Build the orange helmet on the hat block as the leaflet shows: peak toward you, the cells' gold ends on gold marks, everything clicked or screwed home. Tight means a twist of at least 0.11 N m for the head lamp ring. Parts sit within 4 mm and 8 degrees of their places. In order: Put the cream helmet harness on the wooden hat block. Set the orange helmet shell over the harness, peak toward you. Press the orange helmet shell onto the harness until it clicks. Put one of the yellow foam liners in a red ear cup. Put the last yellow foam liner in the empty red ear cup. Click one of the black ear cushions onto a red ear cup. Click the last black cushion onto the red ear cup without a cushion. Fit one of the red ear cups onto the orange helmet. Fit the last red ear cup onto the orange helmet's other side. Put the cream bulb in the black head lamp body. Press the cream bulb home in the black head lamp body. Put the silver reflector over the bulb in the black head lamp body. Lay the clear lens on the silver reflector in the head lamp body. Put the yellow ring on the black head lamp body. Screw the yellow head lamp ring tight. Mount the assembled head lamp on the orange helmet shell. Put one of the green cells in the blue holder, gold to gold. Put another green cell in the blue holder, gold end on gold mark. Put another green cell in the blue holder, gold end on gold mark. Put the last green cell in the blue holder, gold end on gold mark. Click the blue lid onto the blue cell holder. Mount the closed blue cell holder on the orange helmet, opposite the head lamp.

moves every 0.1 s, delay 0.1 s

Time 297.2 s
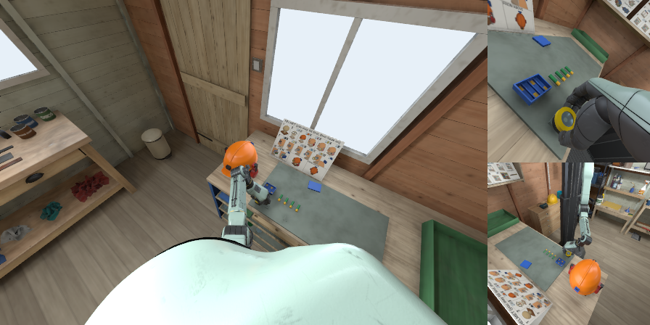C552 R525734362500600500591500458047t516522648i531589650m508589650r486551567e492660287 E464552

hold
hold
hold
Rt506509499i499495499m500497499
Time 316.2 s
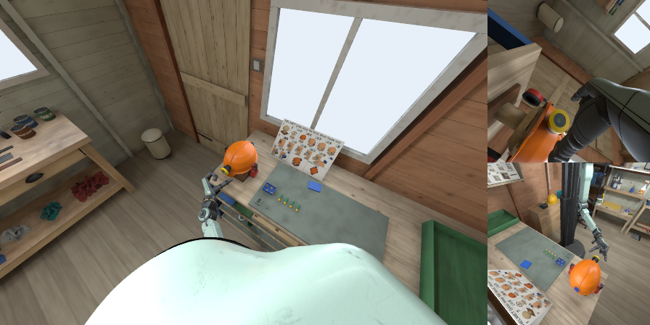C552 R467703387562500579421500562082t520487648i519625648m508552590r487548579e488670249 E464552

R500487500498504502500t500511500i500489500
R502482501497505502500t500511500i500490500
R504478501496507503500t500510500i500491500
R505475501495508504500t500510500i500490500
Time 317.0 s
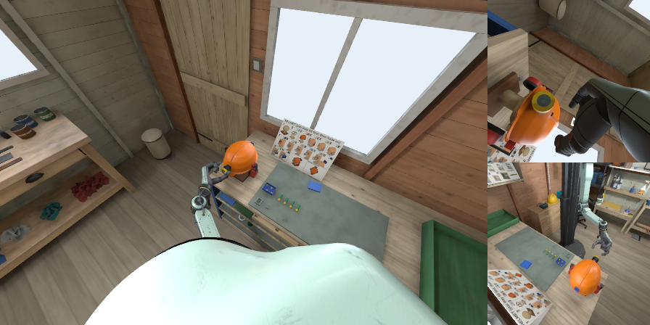C552 R473686387576516564436500577041t520514645i520596643m508552590r487548579e487670251 E464552

R540465504491519511500t502506490i502491493
R547470505492519511500t501507495i501491498
R553478506493520512500t501509497i501490500
R554486506494520512500t500509499i501494500
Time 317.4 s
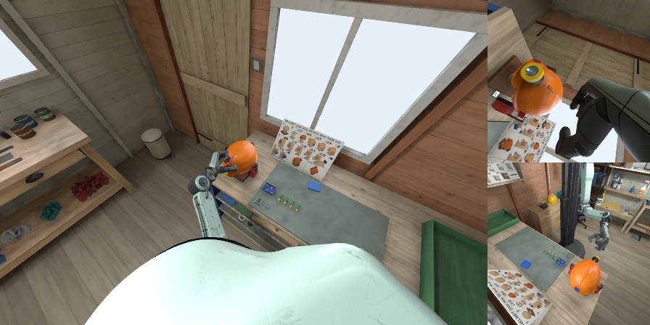C552 R490671387585535539457503590026t522524630i522584631m508552590r487548579e485668261 E464552

R549493505495518511500i501494500
R542500503496515509500t500506500
R529503502498511507500t500503500i500499499
R517503502499507504500t501500499i501495498m500500498r500500499
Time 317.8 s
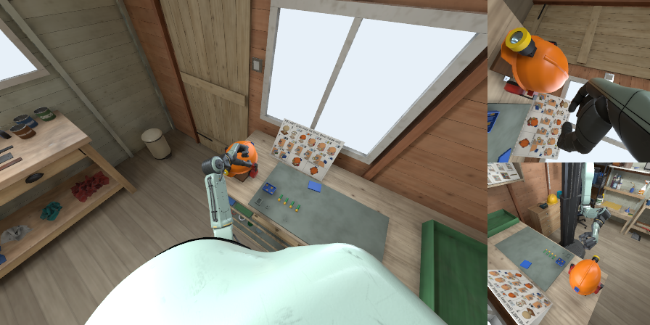C552 R511669388584552513481505598012t522533629i524577631m508552590r487548579e485665273 E464552

R508502501t500498500i500499500m500500499r500500501
R502501500500501500500t500501500
Rt500501500i500499500r500500501
Rt501507497i501494497m500500498r500500497
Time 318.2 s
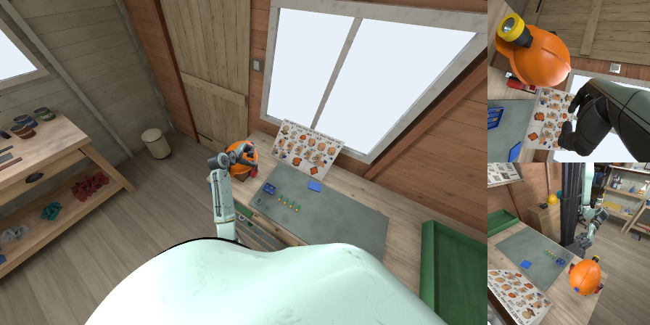C552 R516670388583556507487506599010t522534629i524575631m508552589r487548580e486664275 E464552

Rt500501500i500501500m500500501r500500499 B500500501
Rt500501500i499500500m500500501 B503500506
Ri499504502 B508500515
Rt500500501r500500501 B514500524
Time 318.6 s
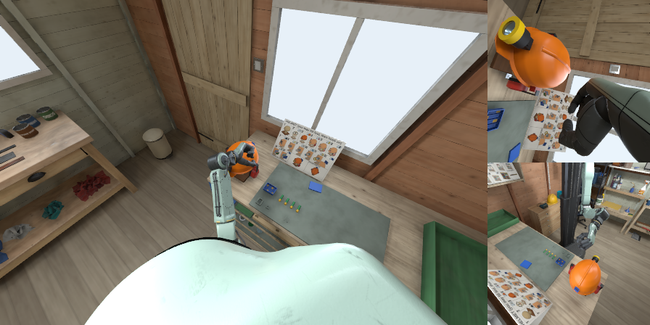C551 R516670388583556508487506599007t522537628i524574630m508552589r487548579e486664275 E464552

B519501532
R497500502 B523501541
B526501546
B530501552
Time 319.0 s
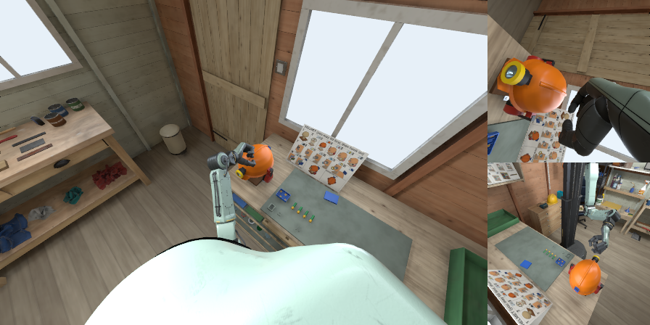C552 R516670388583555508487506599008t523537629i524575631m508552589r487548580e488664274 E464552

B533502558
B534502562
R498501500 B535502562
B536502562
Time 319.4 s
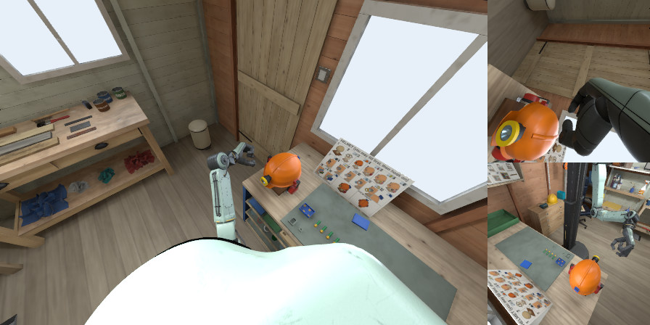C552 R516670388583555507487506599008t523537629i524575631m508552589r487548580e488664274 E464552

B535502562
B533502559
B531502555
B528502549
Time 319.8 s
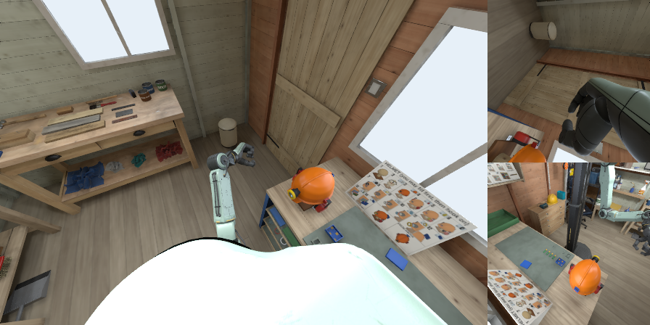C552 R516670388583555507487506599008t523537629i524575631m508552589r487548580e488664274 E464552

B524501542
R501499499 B520501534
R502499499 B515501527
B510501518
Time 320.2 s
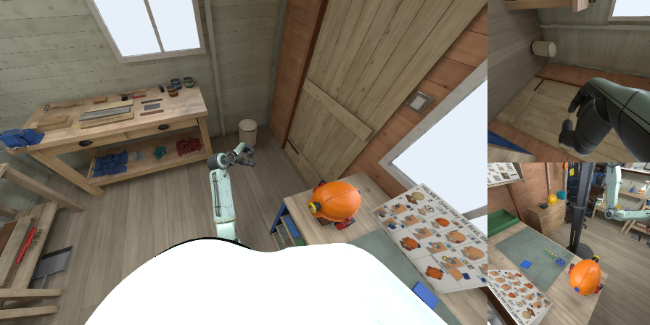C552 R516670388583555507487506599008t523537629i524575631m508552589r487548580e488664274 E464552

R502499499 B505501509
B502500501
B501500496
B502500491
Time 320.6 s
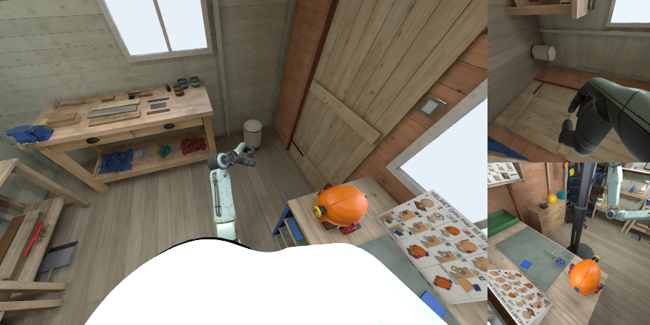C552 R516670388583555507487506599008t523537629i524575631m508552589r487548580e486664275 E464552

B503500486
B505500481
B506500477
R501500500 B507500472
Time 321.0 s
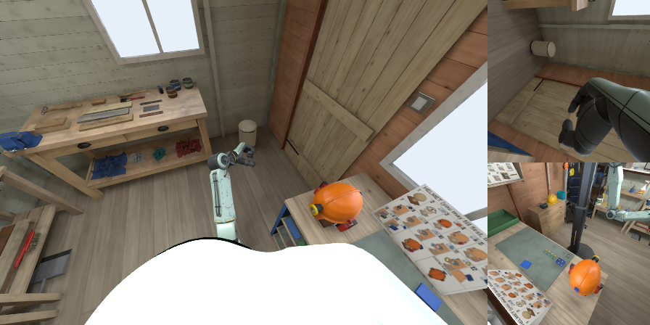C552 R516670388583555507487506599008t523537629i524575631m508552589r487548580e486664275 E464552

R502500500 B508500468
B510500464
B511500460
R500500500500501500500 B511500455
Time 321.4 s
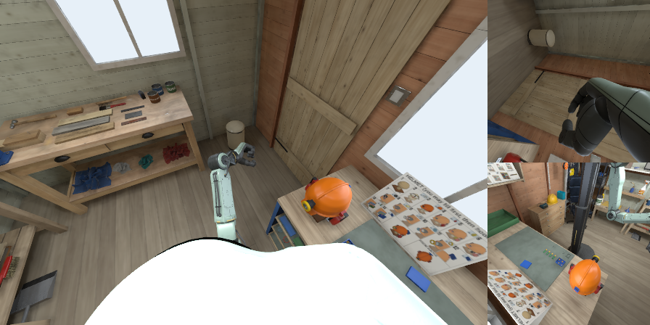C551 R516670388583555507487506599008t523537629i524575631m508552589r487548580e486664275 E464552

R500500500 B512500452
B514500449
B514500446
B515500442
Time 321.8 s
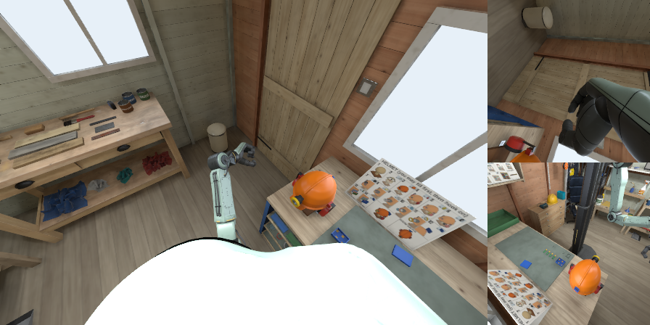C552 R516670388583555507488506599008t523537629i524575631m508552589r487548580e486664276 E464552

B516499440
B516499437
R501500500 B517499435
R501500500 B517499433
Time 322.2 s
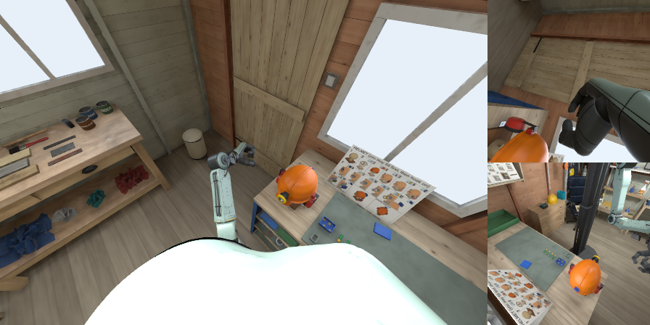C552 R516670388583555507488506599008t523537629i524575631m508552589r487548580e486664274 E464552

B518499431
B518499430
B518499429
B519499428
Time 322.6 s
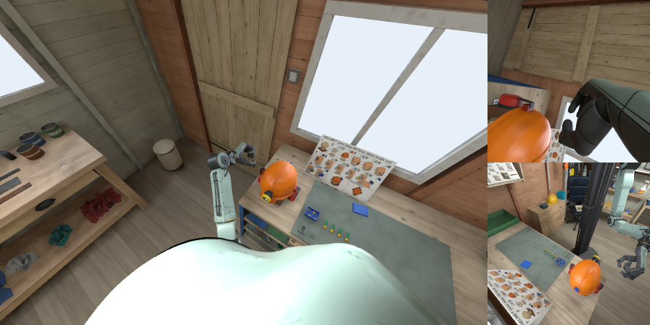C552 R517670388583555507488506599008t523537629i524575631m508552589r487548580e486664274 E464552

B519499428
B519499427
B519499428
B518499428
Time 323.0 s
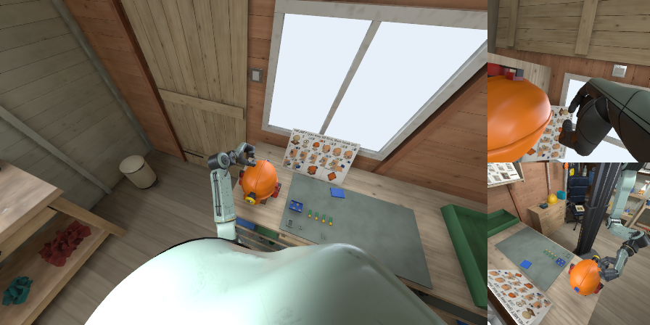C552 R517670388583555507488506599008t523537629i524575631m508552589r487548580e486664274 E464552

B518499429
B518499430
B518499432
B517499434
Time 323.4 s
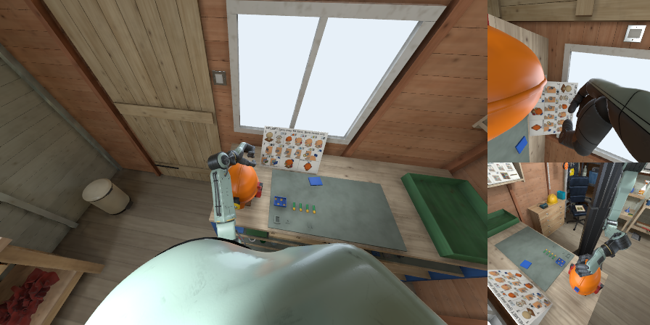C552 R517670388583556507488506599008t523537629i524575631m508552589r487548580e486664274 E464552

B517499436
B516499439
B515499441
B515499444
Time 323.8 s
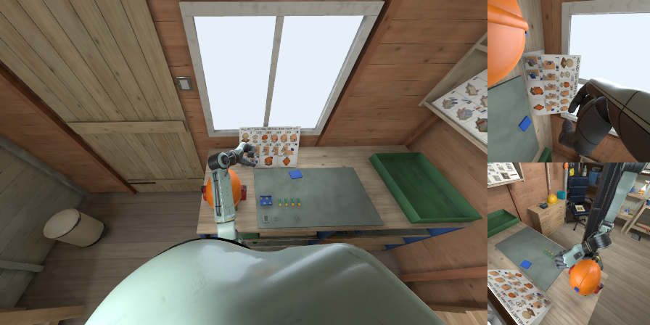C552 R517670388583555507488506599008t523537629i524575631m508552589r487548580e486664274 E464552

B514499448
B513499451
B512499455
B511499459
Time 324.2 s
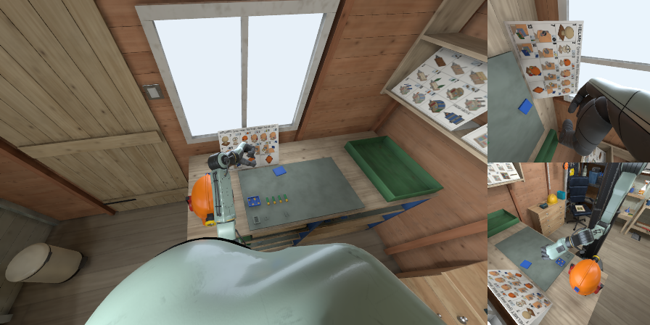C552 R517670388583555507488506599008t523537629i524575631m508552589r487548580e486664275 E464552

B510499463
R499500500 B509499467
B508499472
B507499476
